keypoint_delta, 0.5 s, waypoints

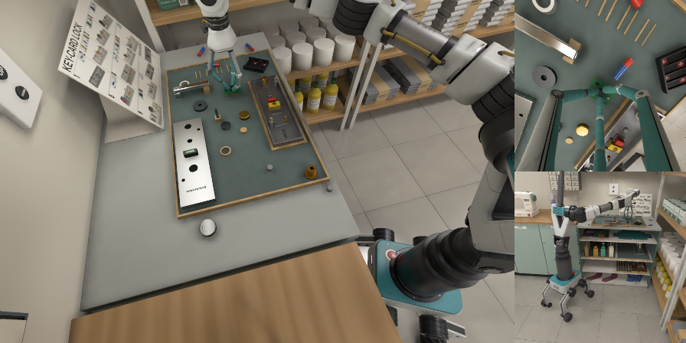R -129 566 703, 0 100 0, 97 0 24, 10, tips 0 -9 199, 11 6 200, -12 6 199. Base. Camera 1466, -6 84 53, 100 7 0

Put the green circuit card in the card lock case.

R500482500509500502490500497t500503499i492497497m508497497 B500500500
